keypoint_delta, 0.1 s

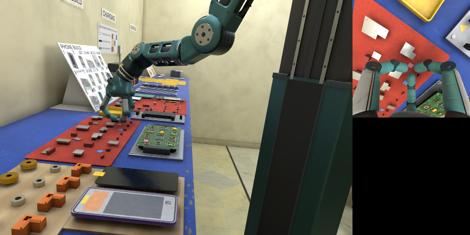R -178 245 820, 0 100 0, 100 0 0, 16, tips 0 -16 137, 14 8 137, -14 8 137. Base. Camera 262, 2 25 97, 100 -9 0

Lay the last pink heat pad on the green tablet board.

R501512501495500499504500499t500499500i500501500m500501500 B500500500
